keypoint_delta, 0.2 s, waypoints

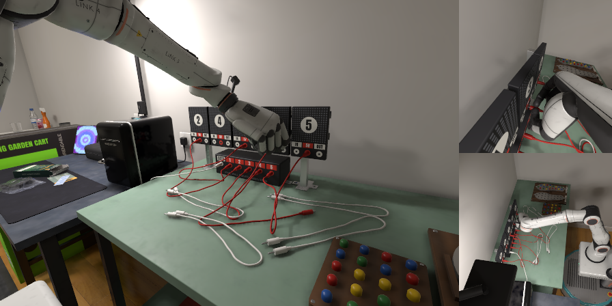R 120 197 670, 26 89 36, 80 0 -60, 0, tips 24 53 155, 26 79 157, 9 64 90, -14 61 81, -31 59 73. Base. Camera 1097, -2 28 96, 100 6 0

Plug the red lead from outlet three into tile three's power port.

R502499504t505522487i505479486m500500500r500500499l501500500 B500500500
